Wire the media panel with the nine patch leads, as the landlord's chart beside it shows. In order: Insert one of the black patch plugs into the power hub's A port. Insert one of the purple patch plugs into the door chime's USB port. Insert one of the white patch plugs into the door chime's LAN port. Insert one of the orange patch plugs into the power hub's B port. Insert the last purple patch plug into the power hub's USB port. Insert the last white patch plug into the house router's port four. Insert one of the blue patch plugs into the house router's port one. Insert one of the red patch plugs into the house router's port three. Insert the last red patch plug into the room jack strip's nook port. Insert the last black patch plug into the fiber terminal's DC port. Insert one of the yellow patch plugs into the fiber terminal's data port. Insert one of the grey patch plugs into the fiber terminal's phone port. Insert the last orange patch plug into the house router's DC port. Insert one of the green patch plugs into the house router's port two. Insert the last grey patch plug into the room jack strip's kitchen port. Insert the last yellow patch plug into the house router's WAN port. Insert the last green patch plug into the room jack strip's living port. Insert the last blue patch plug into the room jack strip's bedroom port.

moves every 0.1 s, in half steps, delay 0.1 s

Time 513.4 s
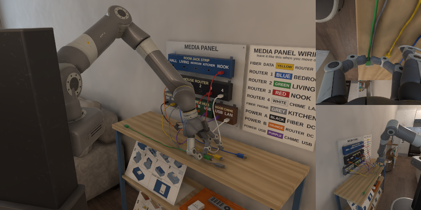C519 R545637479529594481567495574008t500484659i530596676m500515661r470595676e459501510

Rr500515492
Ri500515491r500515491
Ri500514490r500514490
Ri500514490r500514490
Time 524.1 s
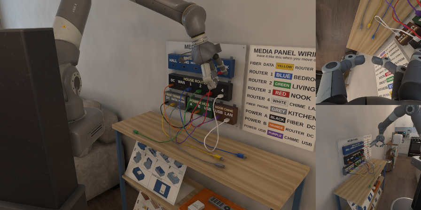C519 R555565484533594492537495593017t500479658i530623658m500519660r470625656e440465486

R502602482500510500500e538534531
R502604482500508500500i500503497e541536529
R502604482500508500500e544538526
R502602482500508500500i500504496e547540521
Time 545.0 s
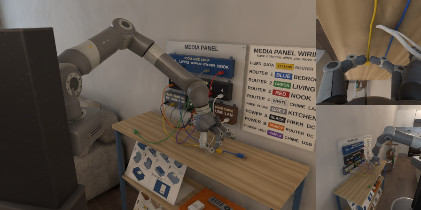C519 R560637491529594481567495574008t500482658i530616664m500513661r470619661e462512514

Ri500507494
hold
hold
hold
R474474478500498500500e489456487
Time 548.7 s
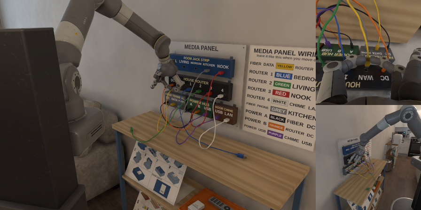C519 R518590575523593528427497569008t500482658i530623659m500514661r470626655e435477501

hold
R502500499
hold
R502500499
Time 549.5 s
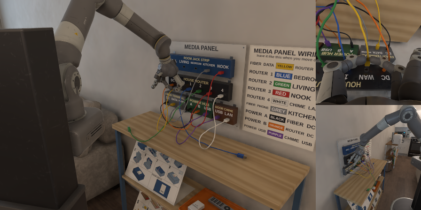C519 R519590575523593529427497569008t500482658i530623659m500514661r470626655e436478501

R519488516498500505500
R519494516
R513502512
R507504508
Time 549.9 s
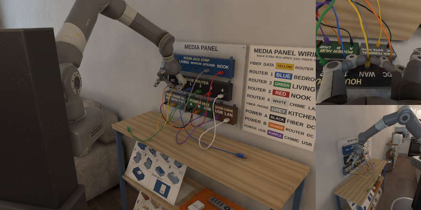C519 R522589578521594528428496569008t500482658i530623659m500514661r470626655e438480503

R507506508
R509504507
R510500509
hold
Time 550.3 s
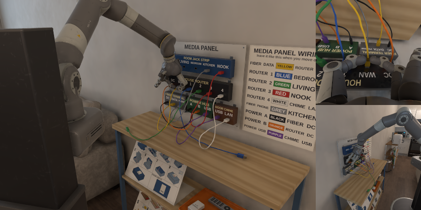C519 R524590579521594527427496569008t500482658i530623659m500514661r470626655e440482504

hold
hold
hold
hold
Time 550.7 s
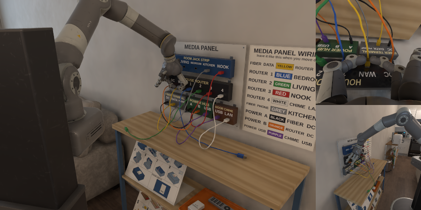C519 R524590580521594528428496569008t500482658i530623659m500514661r470626655e440483504

hold
hold
hold
hold
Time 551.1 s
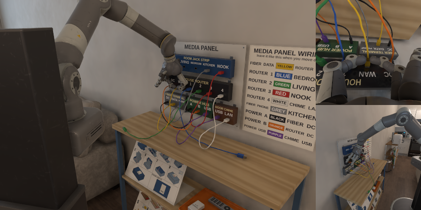C519 R524590580521594528428496569008t500482658i530623659m500514661r470626655e440483504

hold
R507498506
R511498511
R513498512
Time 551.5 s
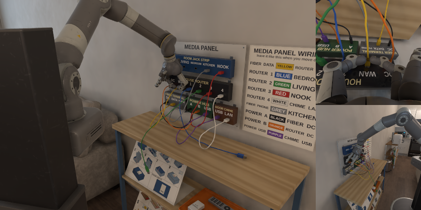C519 R524590580521594528428496569008t500482658i530623659m500514661r470626655e441483505

R514500514
R515500516i500505495
R514502514
R511500513
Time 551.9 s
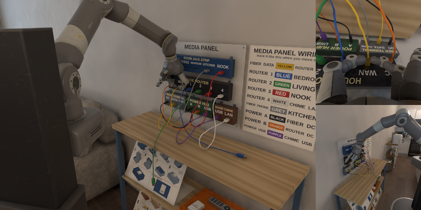C519 R526590581521594527427496569009t500482658i530624658m500514661r470626655e442485505

hold
hold
hold
R507500506t500506497i500503497m500490495
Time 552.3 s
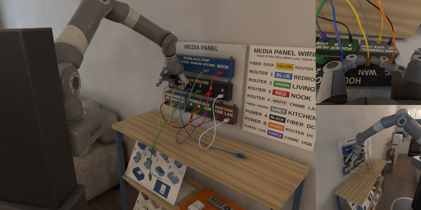C519 R526590581521594528427496569009t500482658i530625657m500514661r470626655e442485506

R503500501t500502499i500501499m500497499
R500500500t500499500i500501500m500501500
Rt500497500m500502500
R503502501t500496500m500504500
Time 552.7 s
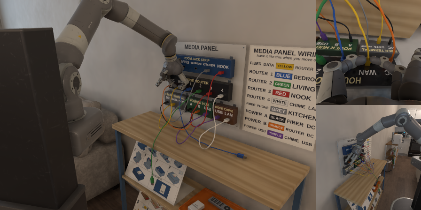C519 R525589581521594528428496569010t500482658i530624657m500515661r470626655e441484505

Rt500495500m500505500
Rm500505499r500499501
Rt500499500m500503499
Rm500501499
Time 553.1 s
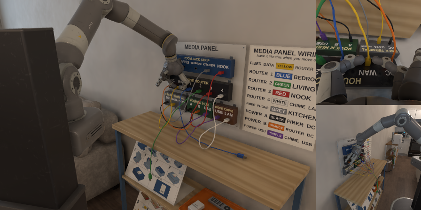C519 R526590581521594528428496569020t500478658i530625657m500520660r470626656e441484505

Rm500499500
hold
hold
hold
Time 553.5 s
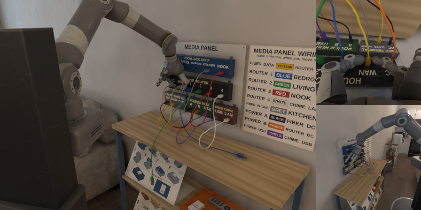C519 R526590581521594528428496569019t500478658i530625657m500520660r470625656e441484505

hold
hold
hold
hold
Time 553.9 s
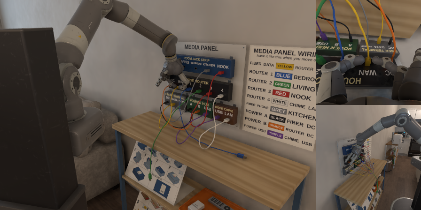C519 R526590581521594528428496569019t500478658i530625657m500520660r470625656e441484505

hold
hold
hold
Rt500499501
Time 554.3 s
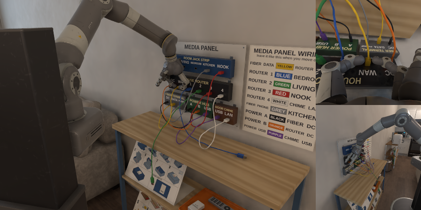C519 R526590581521594528428496569019t500478658i530625657m500520660r470625656e441484505

hold
hold
hold
hold
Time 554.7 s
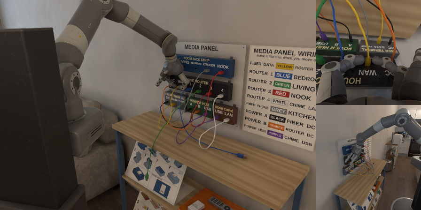C519 R526590581521594528428496569019t500478658i530625657m500520660r470625656e441484505

hold
hold
hold
hold
